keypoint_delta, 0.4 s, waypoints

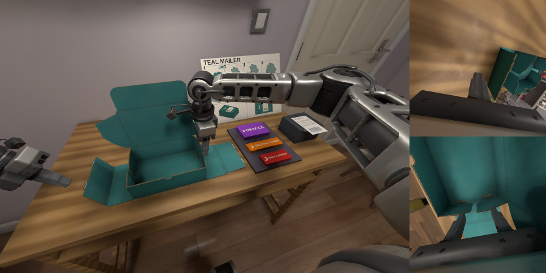R -10 352 353, -1 100 1, -30 -1 95, 56. L -403 373 226, 48 87 15, 83 -50 26, 0. Base. Head -17 41. Camera 433, 0 66 75, 100 0 0

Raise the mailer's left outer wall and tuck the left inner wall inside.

R500510500502499492499501501 L535508512476516492474511492 B500500500 E501500
